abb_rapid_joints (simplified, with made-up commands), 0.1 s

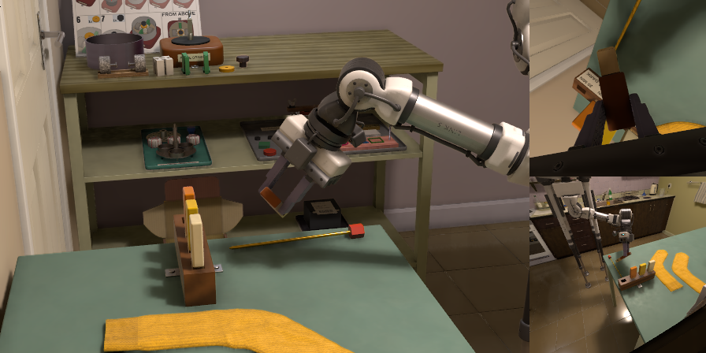R joints -80 69 70 105 104 79 -66, 776 209 955, 52 -22 -83, -59 61 -53, 34. Torso joints 642. Base. Camera 984 1383 1445, -15 -92 -36, -99 17 -2
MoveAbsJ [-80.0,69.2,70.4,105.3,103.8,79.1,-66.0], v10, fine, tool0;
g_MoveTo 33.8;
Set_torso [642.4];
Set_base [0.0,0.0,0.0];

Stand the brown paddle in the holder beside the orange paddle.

MoveAbsJ [-79.2,69.3,72.1,111.4,113.4,73.2,-59.1], v300, fine, tool0;
g_MoveTo 23.8;
Set_torso [641.3];
Set_base [0.3,0.2,0.0];
